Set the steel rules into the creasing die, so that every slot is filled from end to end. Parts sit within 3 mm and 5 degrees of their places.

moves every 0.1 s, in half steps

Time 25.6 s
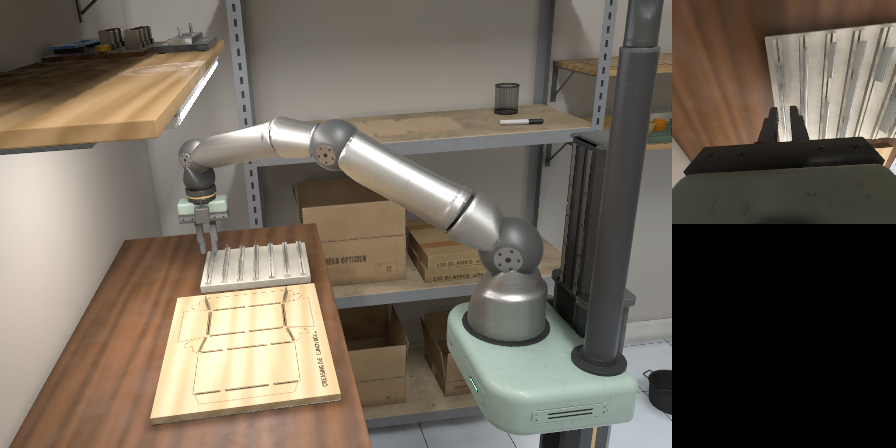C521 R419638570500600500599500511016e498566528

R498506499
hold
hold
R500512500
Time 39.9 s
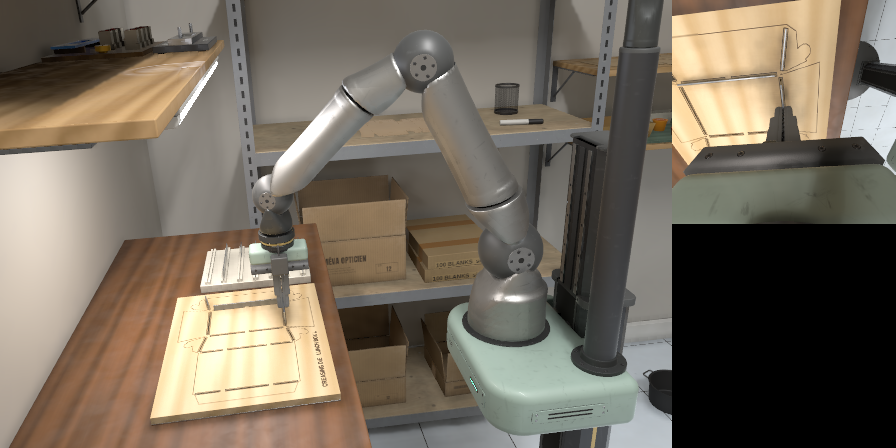C521 R467643510500600500599500513001e535526497

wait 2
R500502500
R500504500500500503500
R500504500
R500504500
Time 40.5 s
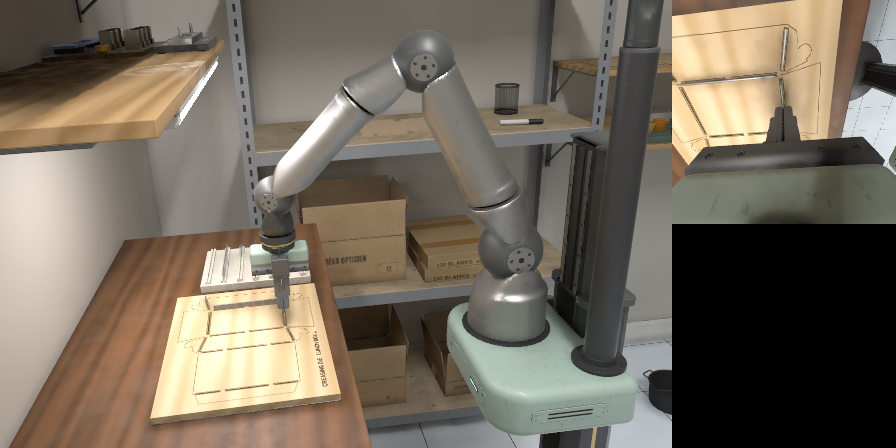C521 R467643510499600500599501513001e535526497

R500506500
R500508500
R500510500
R500512500
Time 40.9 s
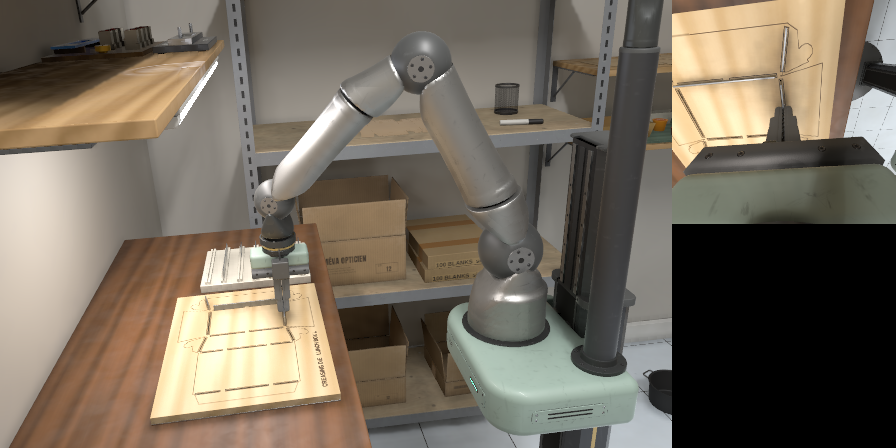C521 R467645511499600500599501513001e534526497

R500512500
R500510500
R500508500
hold
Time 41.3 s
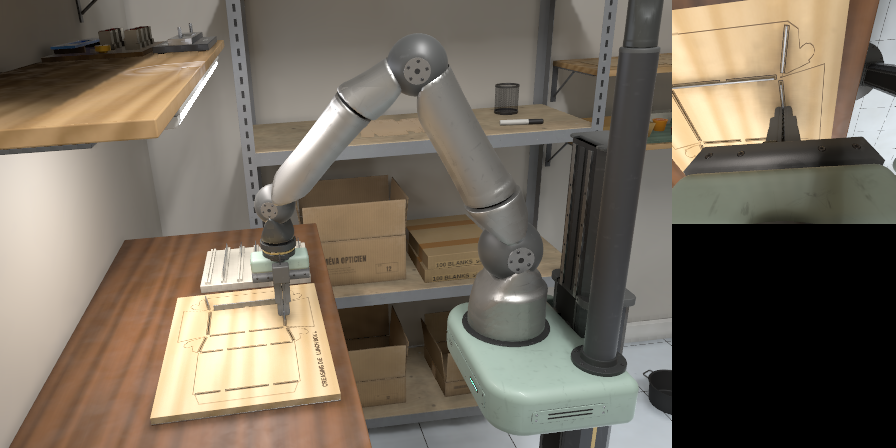C521 R467647511499600500599501514001e533527497

hold
R500502500501500498515
hold
hold
hold
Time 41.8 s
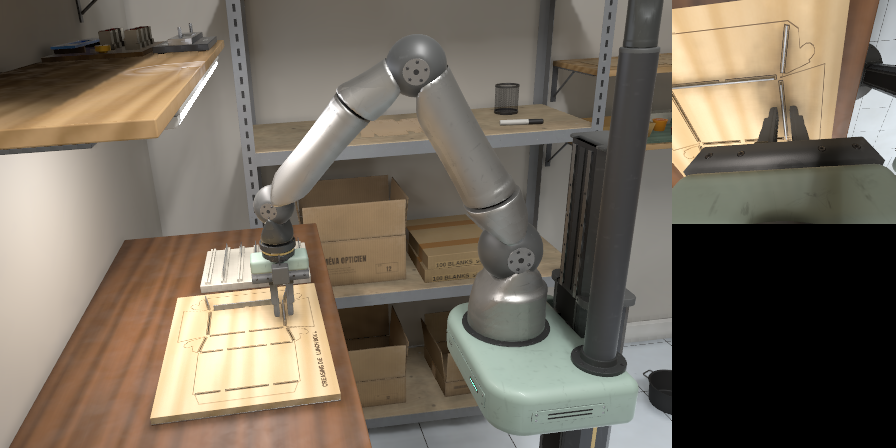C521 R467648511500600501599500514016e532527497

hold
hold
R500478500
R500458500
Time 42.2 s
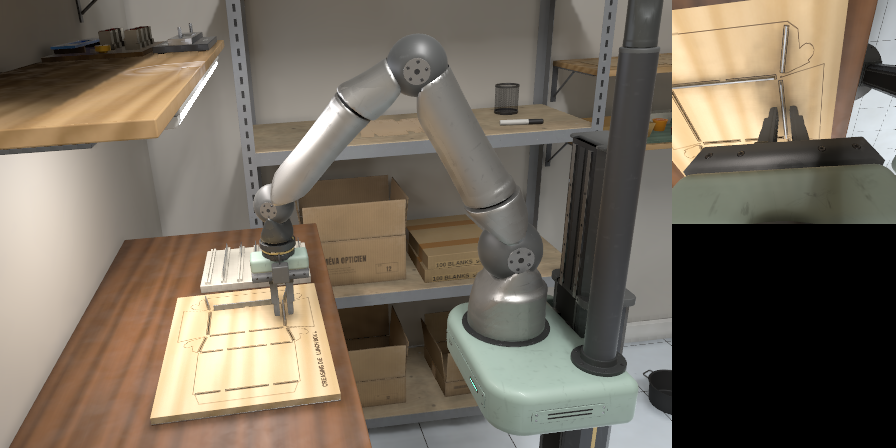C521 R467646511500600501599500514016e534526497

R501452506
R500458513
R502468531
R504478552
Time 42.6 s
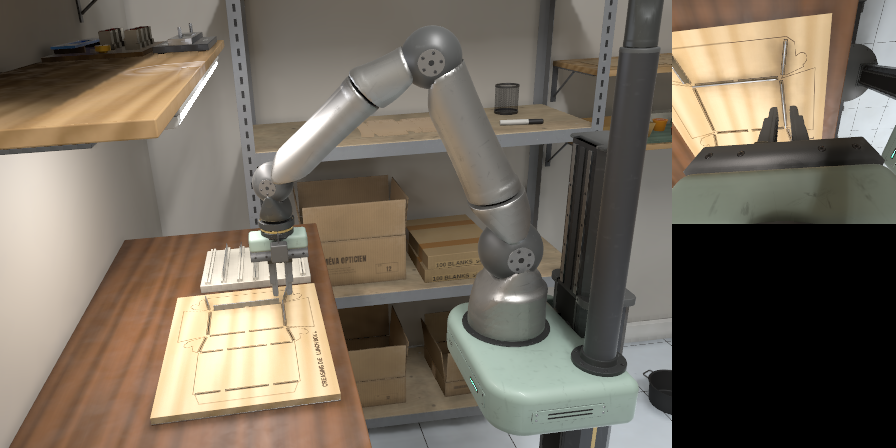C521 R467636514500600501599500514016e539524498

R505488578
R508496598
R507500605500502500500
R507502605
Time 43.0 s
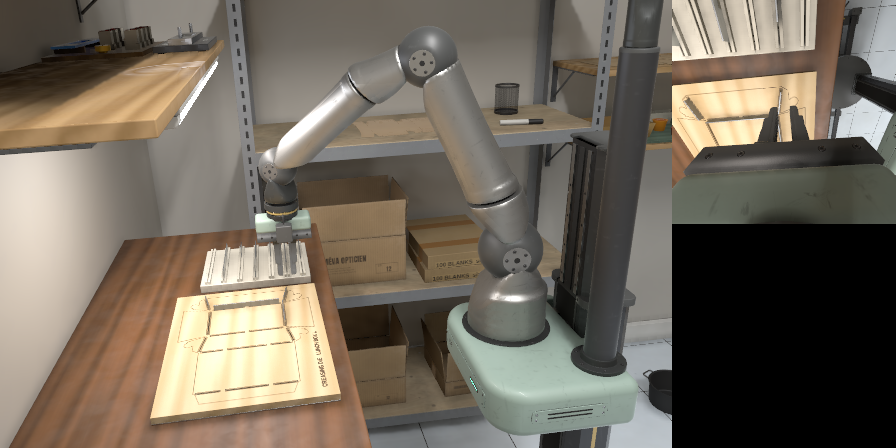C521 R469635534500600501599500513016e537525504

R506502606
R507500605
R507500605500500500500
R507500605500502500500
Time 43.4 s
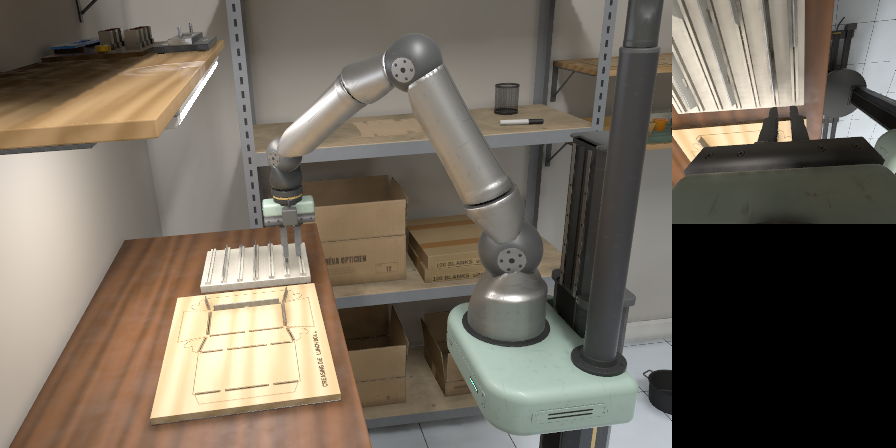C521 R470635558500600501599500513016e532528513

R507500605
R507500602
R506502586500500500500
R505504568
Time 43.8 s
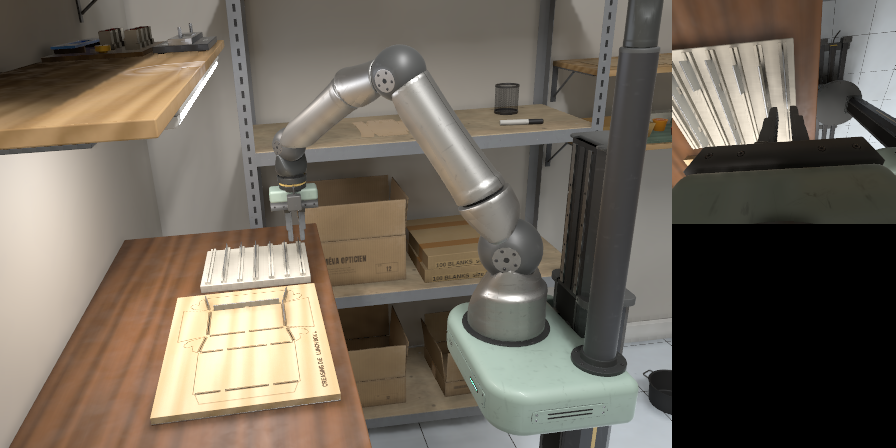C521 R471635579500600500599500512016e527533523

R502504544
R503506527
R502510511
R500514503
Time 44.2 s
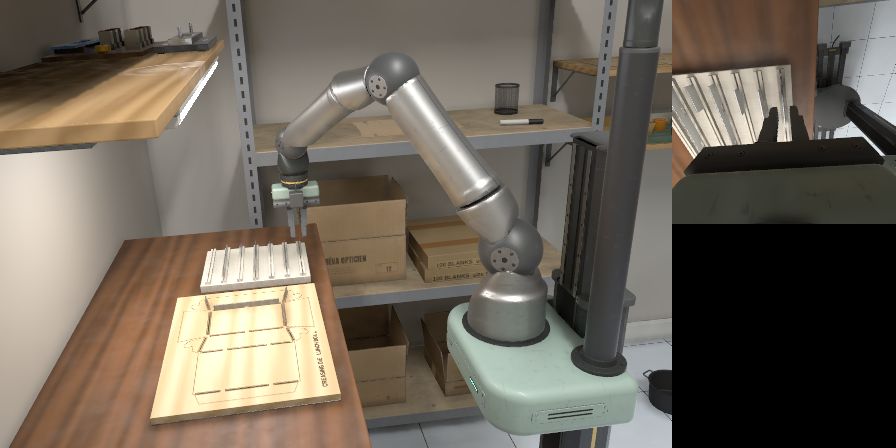C521 R471637586500600500599500512016e525536527

R498512499
R498510499
hold
hold
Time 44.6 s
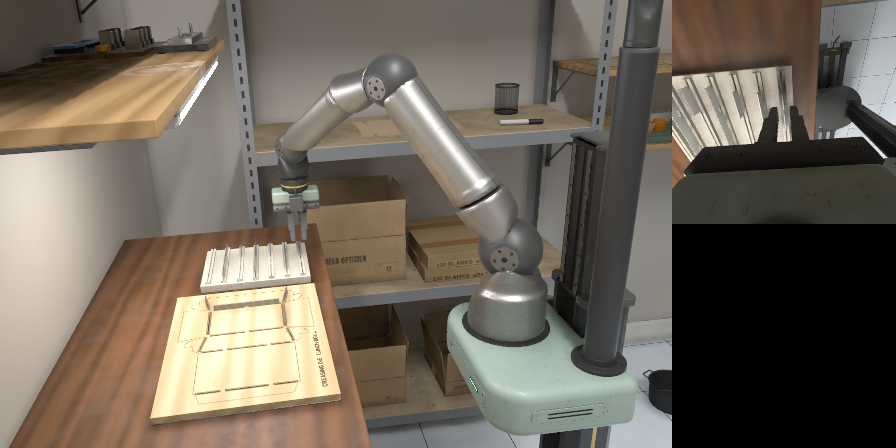C521 R471639586500600500599500512016e525537527

hold
R500512500500502500500
R500524500
R498524499
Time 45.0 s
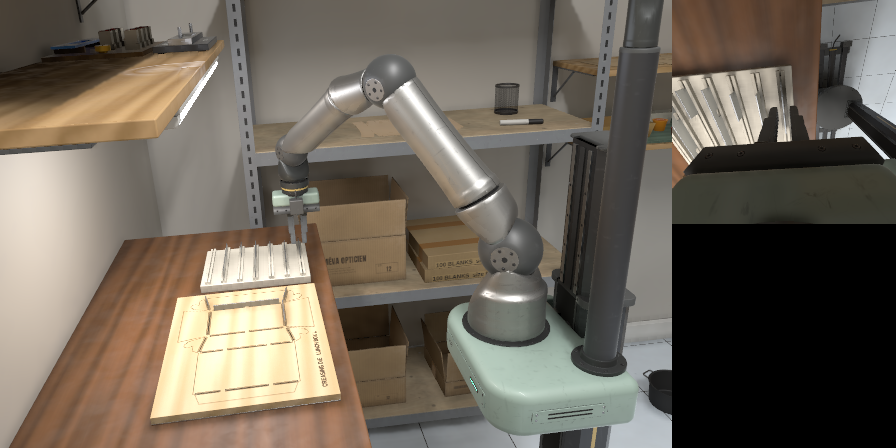C521 R471641586500600500599500511016e524537528

R498516499
hold
hold
R502500501500500500484
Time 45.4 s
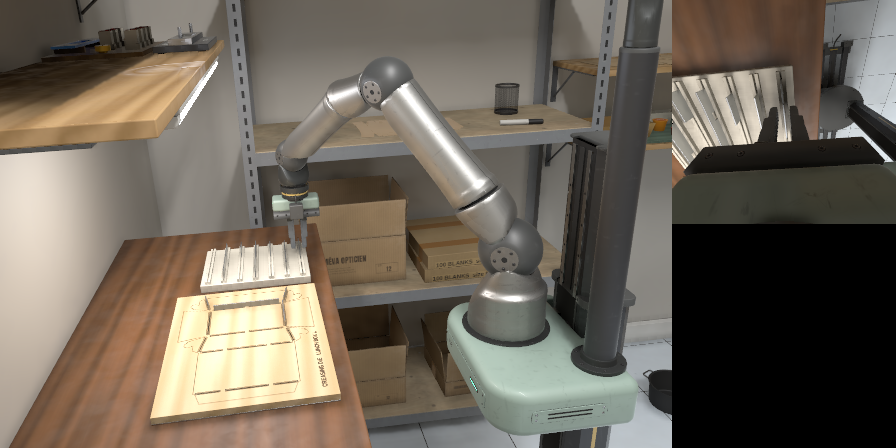C521 R471643586500600500599500511016e523538528

hold
R500500500
hold
hold
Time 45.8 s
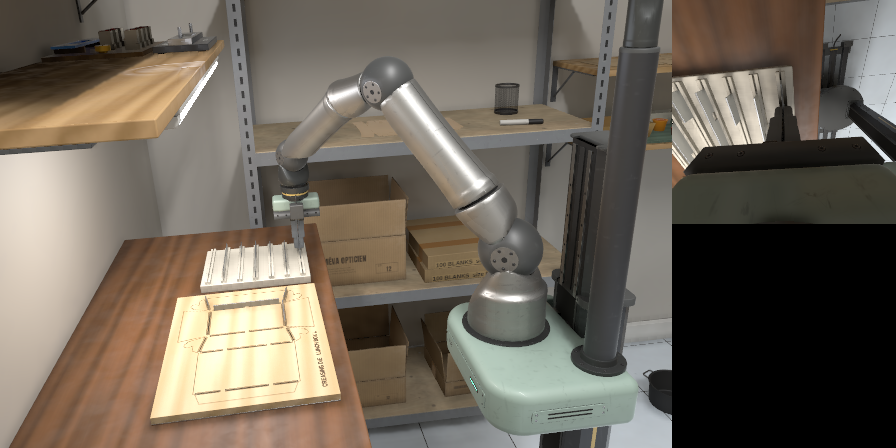C521 R471643586500600500599500511001e523538528

hold
R500486500
R500470500
R496466495
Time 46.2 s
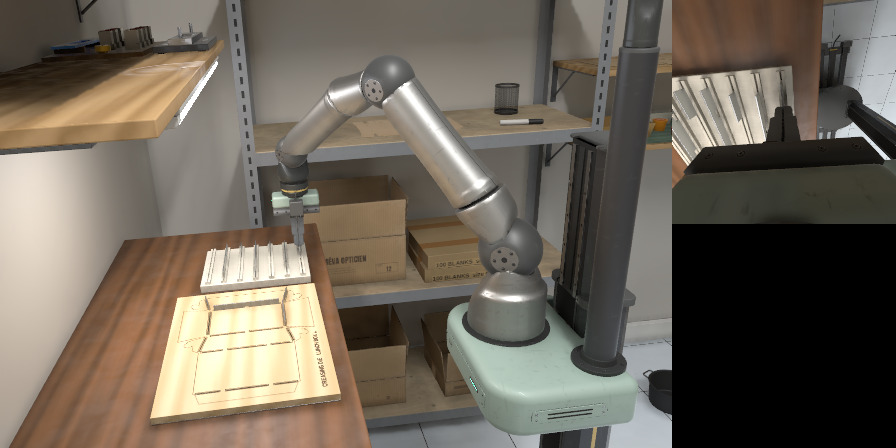C521 R471640586500600500599500511001e524537528

R492470487
R484476471
R476482452
R463492428
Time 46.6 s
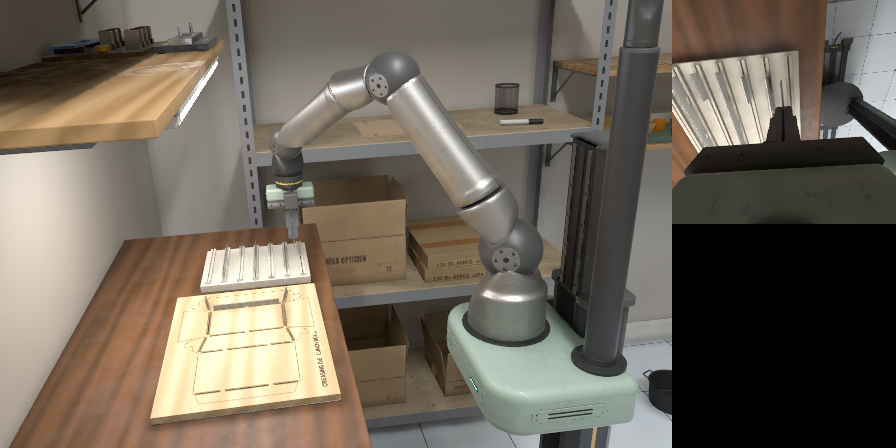C521 R468635580500600500599500511001e525535523

R454498411
R450500403500498500500
R450500403
R450500403
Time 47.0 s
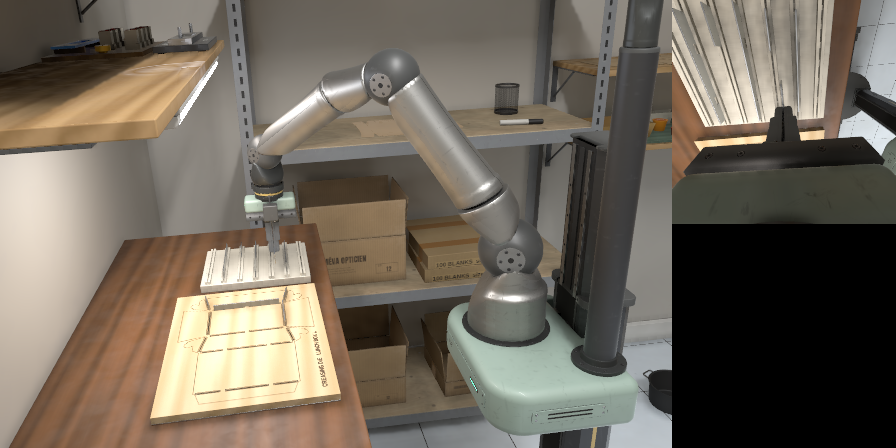C521 R457634559500600500599500512001e524534514

R450500403
R450500403499498502500
R448500405
R448500405
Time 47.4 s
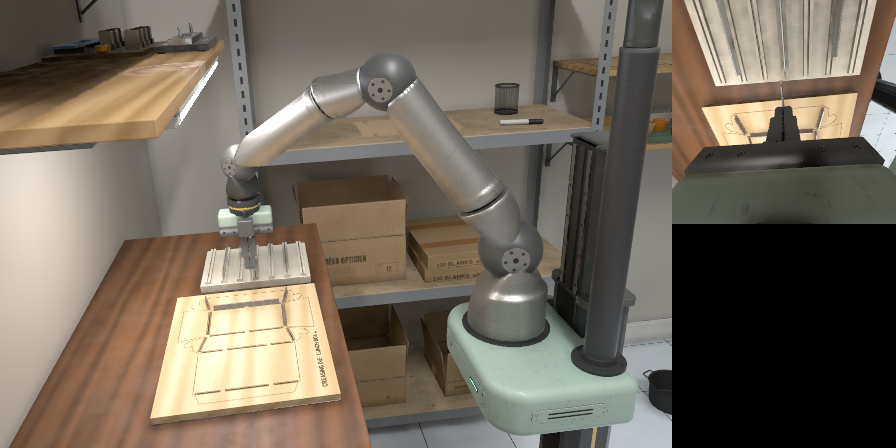C521 R446634537499600500599501512001e521534506

R450500403498498499500
R451500404
R452502407
R459506420
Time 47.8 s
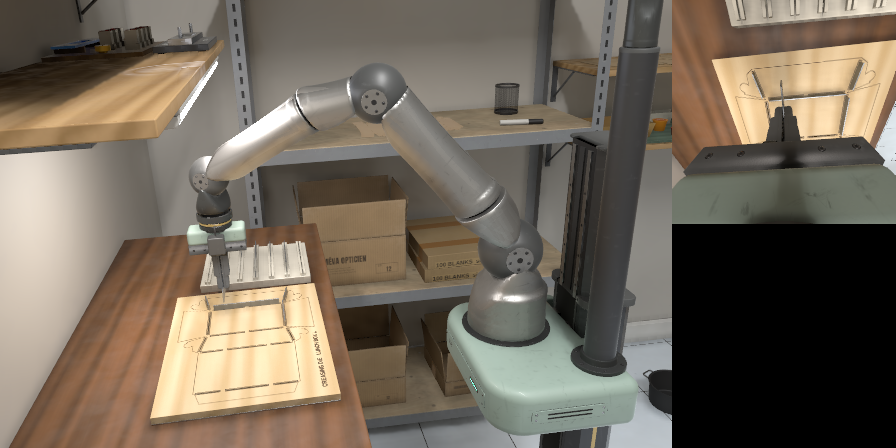C521 R436635516500600500599500513001e516538497

R466514438
R478524459
R486528475
R494522491
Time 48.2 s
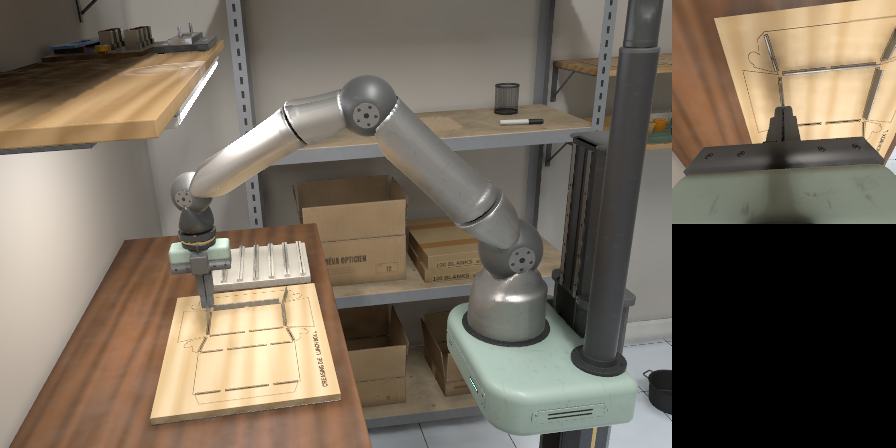C521 R430639505500600500599500513001e511542493

R498514499
R502510501
R500508500
R500506500
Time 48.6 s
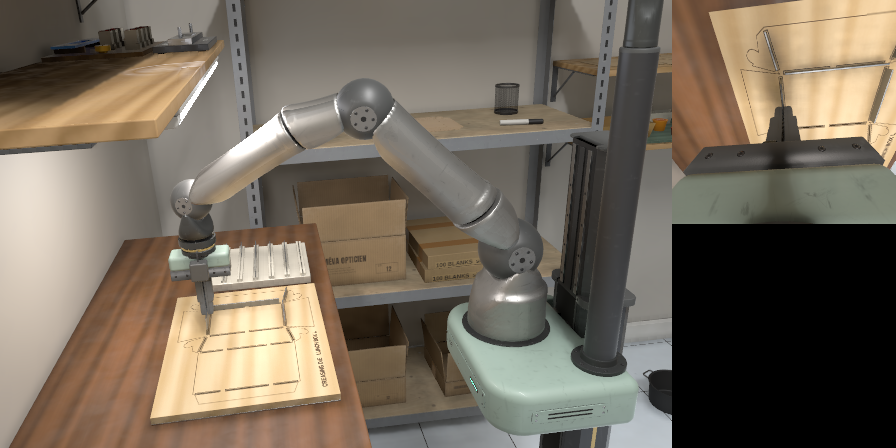C521 R430642505500600499599500513001e510543493

R500504500
hold
R500502500
hold
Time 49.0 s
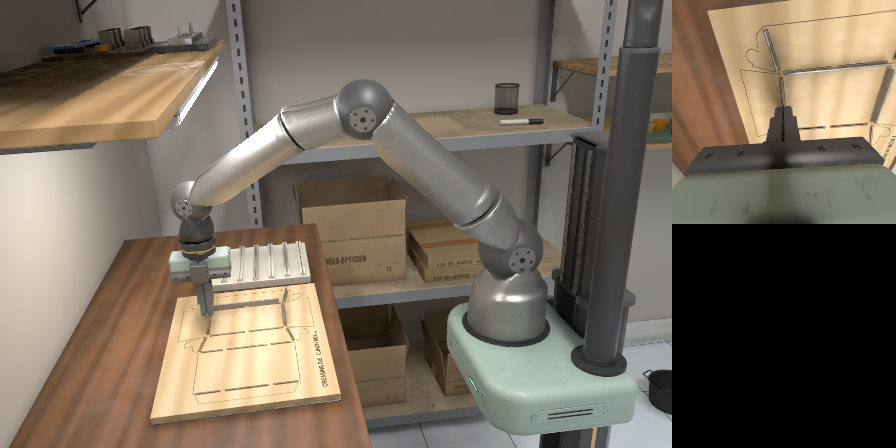C521 R430643505500600499599500513001e510543493

hold
hold
R500502500502500501500
hold
R500504500502500501500
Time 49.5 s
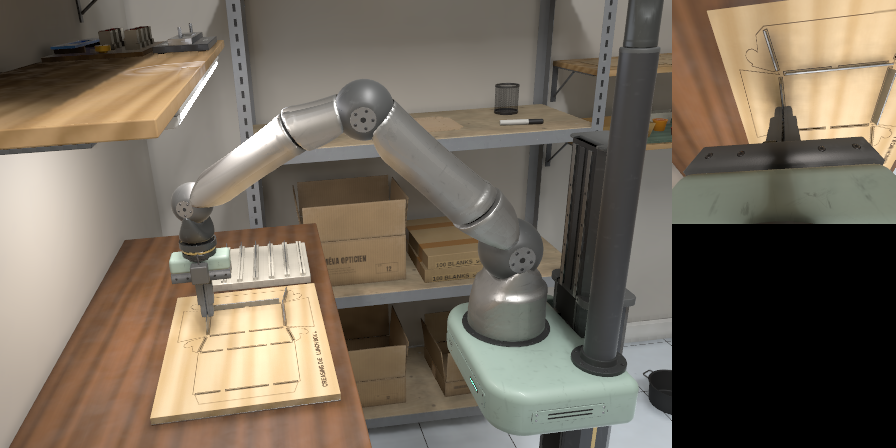C521 R430643505499600500599501513001e510543493

R499504502
R500506500
R500508500
R500512500
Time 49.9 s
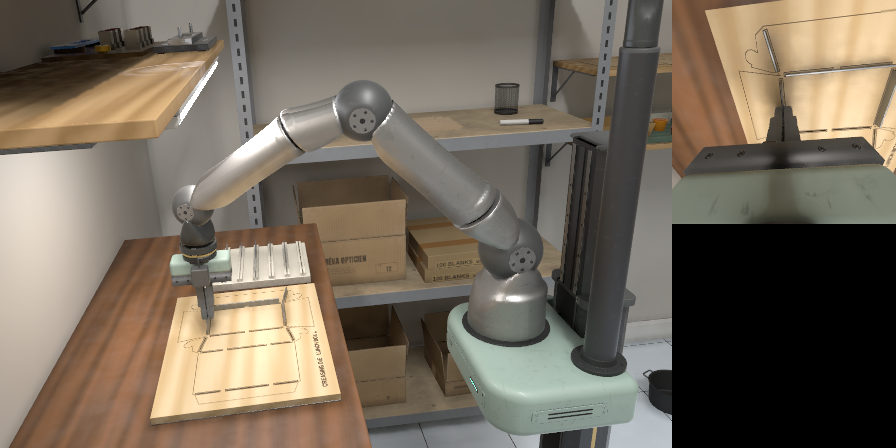C521 R430645505499600501599501513001e510544493

R500512500
R500510500
R500510500
R500508500
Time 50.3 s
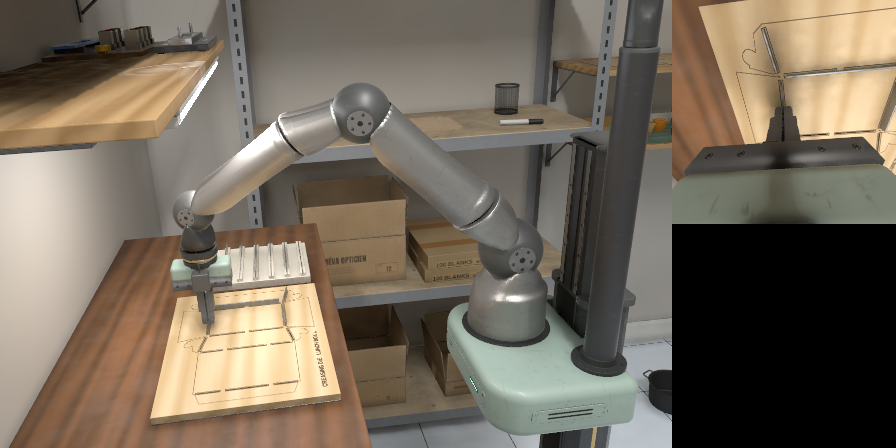C521 R430647505499600500599501513001e509545493

hold
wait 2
R500502500500500500515
hold
hold
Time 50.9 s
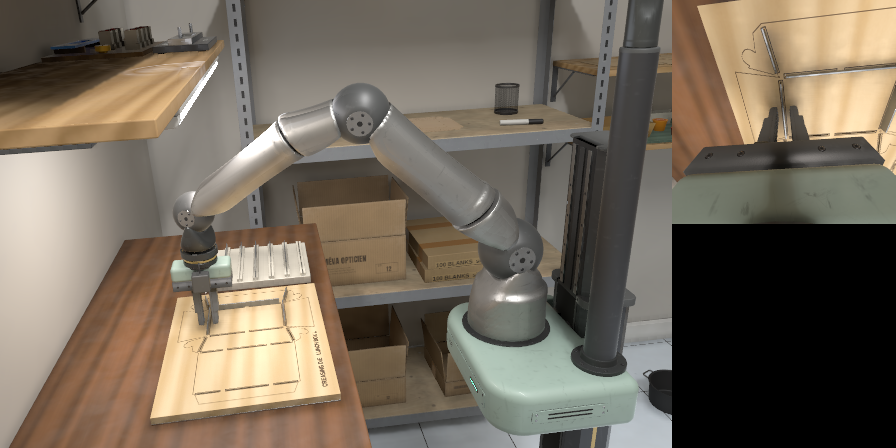C521 R430647505499600500599501513016e509545493

hold
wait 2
R500478500
R500458500
R504452505
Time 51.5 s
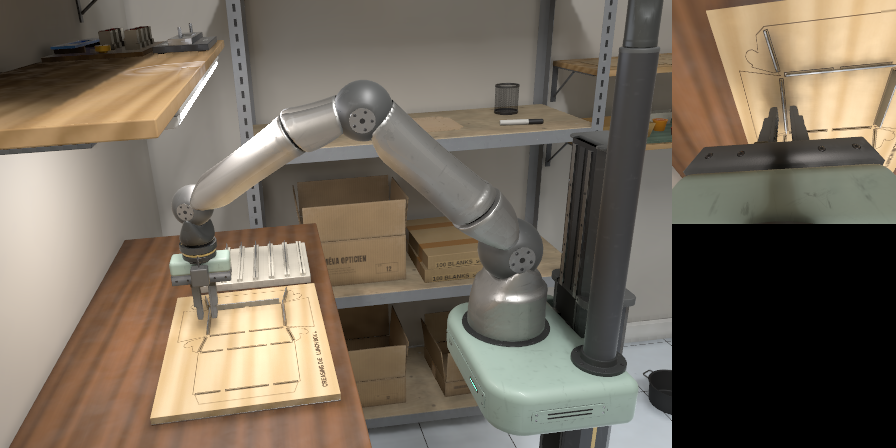C521 R430643505499600500599501513016e510543493

R506458512
R513466530
R524476548
R537488572
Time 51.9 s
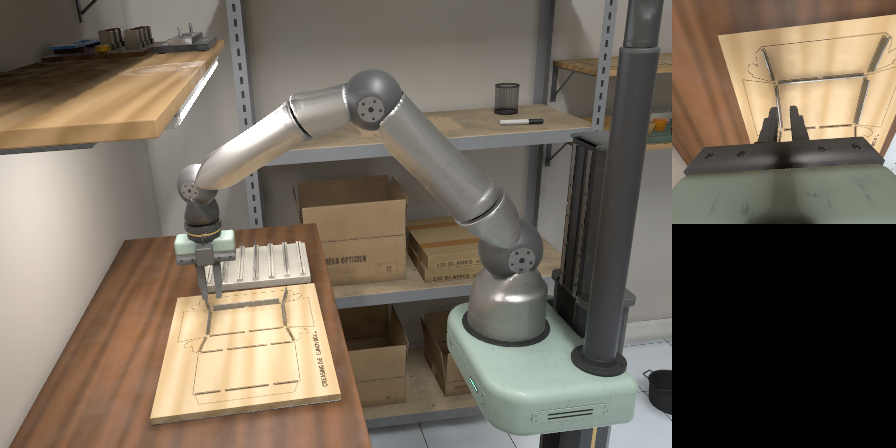C521 R433635512499600501599501513016e515539495

R543498589e522482544
R546500596
R548500597498502499500
R549500596
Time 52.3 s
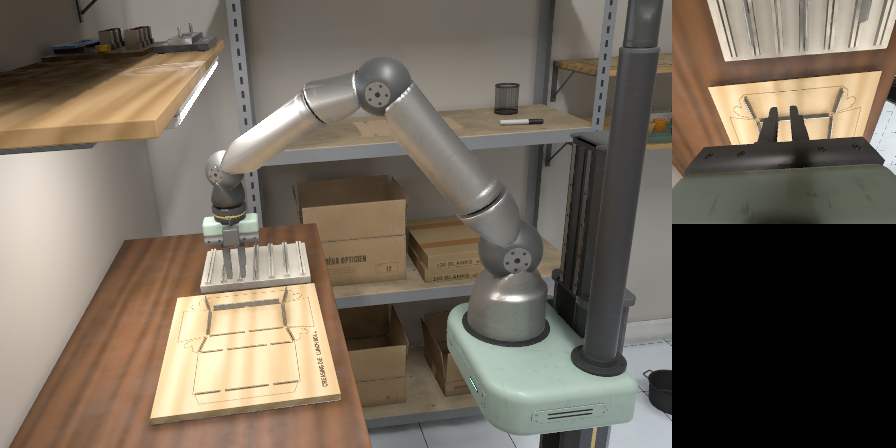C521 R443635532499600500599501513016e519535505

R548502597
R546500596
R546500596
R548500597501502498500
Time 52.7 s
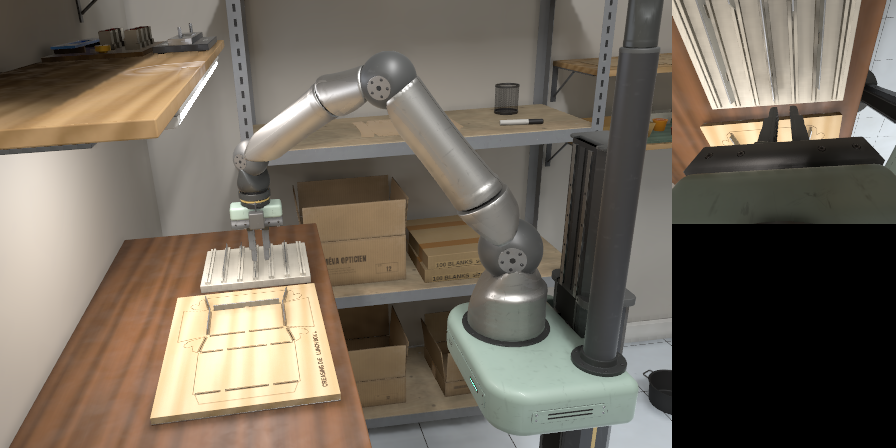C521 R453635554499600500599501513016e522534513

R546500593
R539500579
R531502563
R520504540
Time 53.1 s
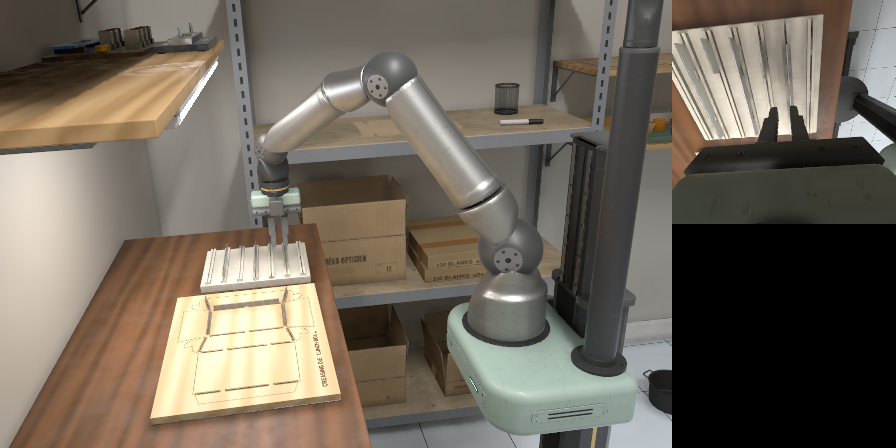C521 R462635572500600500599500512016e524535521

R512506524
R504510511
R500514503
R500514500
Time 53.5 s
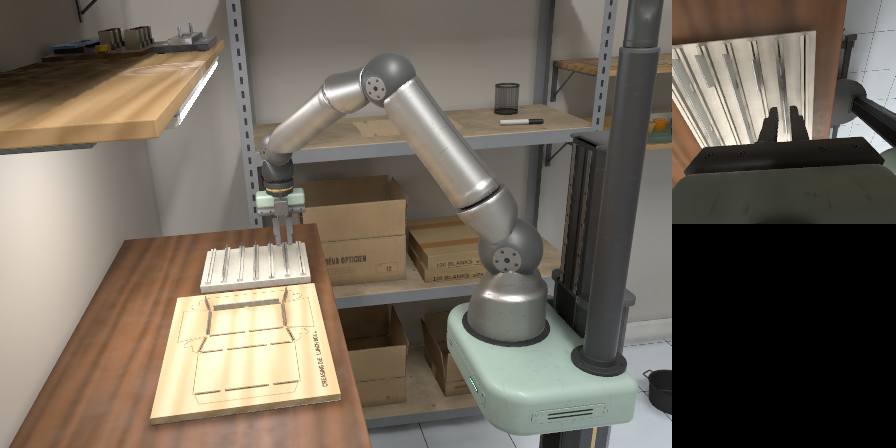C521 R463637575500600500599500512016e523536523

R500510500
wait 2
R501500498
hold
R500502500
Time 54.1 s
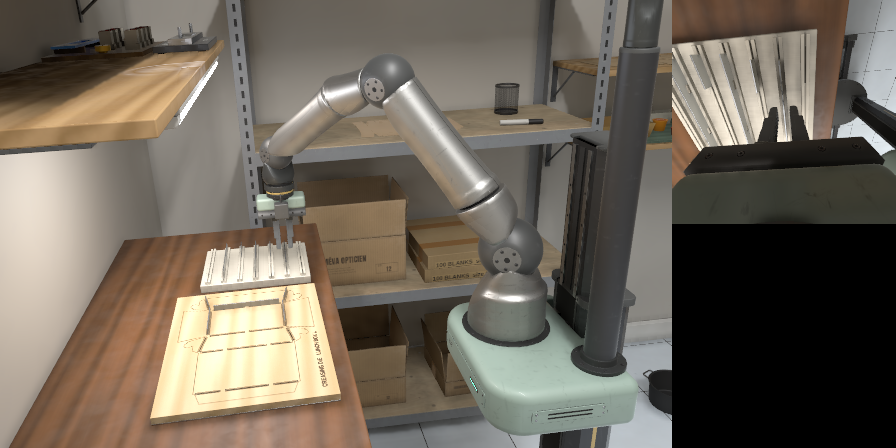C521 R463639575500600500599500512016e523536523

R500512500
R500524500
R500524500
R500516500
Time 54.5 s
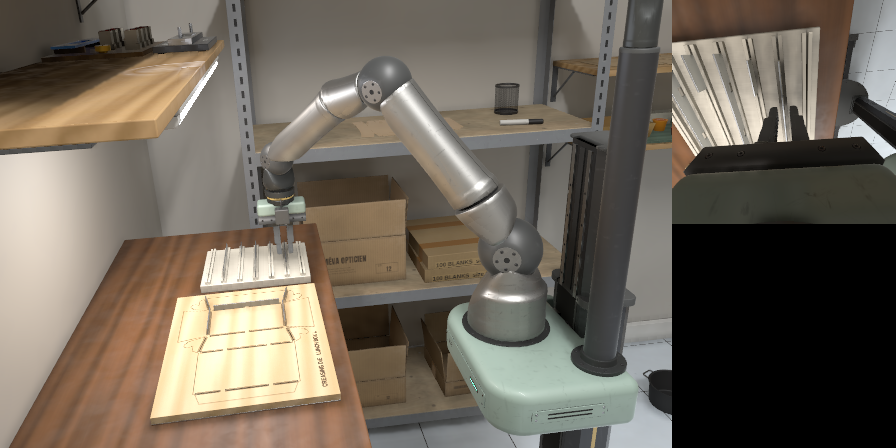C521 R463643575500600500599500512016e521538523

hold
hold
R500500500500500500484
hold
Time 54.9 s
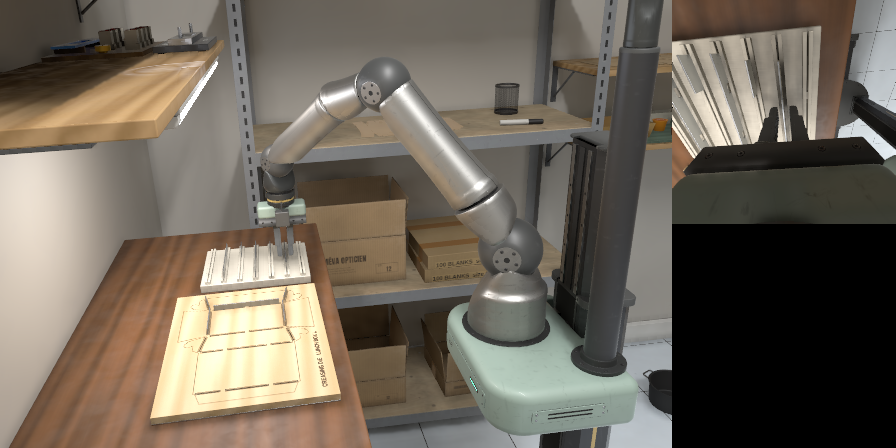C521 R463643575500600500599500512003e521538524

hold
hold
hold
hold
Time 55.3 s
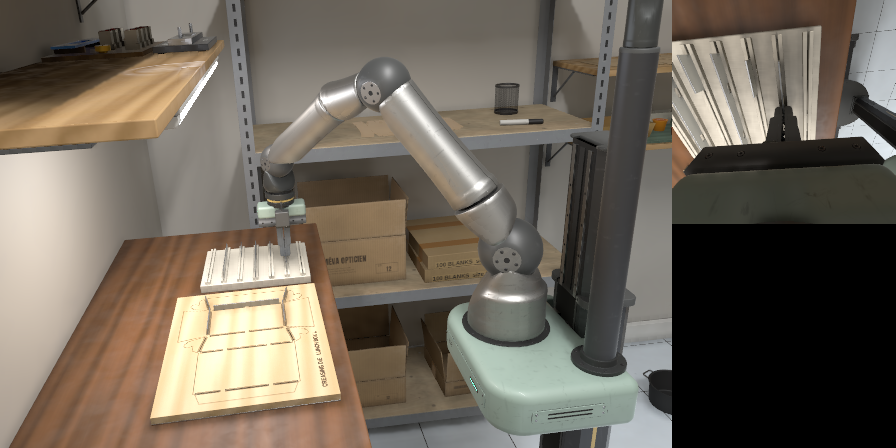C521 R463643575500600500599500512002e521538524

R500486500
R500472500
R499466494500498500500
R497468488500494500500
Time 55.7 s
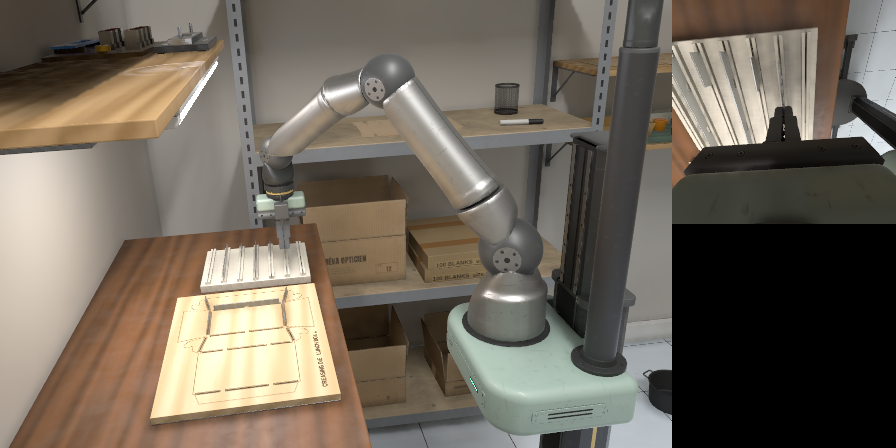C521 R463638574500600500599500513002e523536522

R494474471500484500500
R491482451500472500500
R488490429500458500500
R485498412500450500500
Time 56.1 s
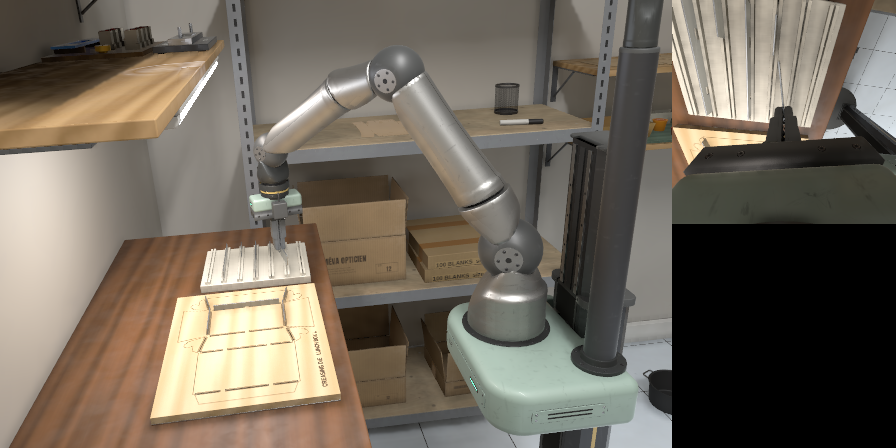C521 R461634562500600500593500538002e526533518

R483500405500446500500
R483500405498444499500
R483500405498446499500
R483500405500446500500
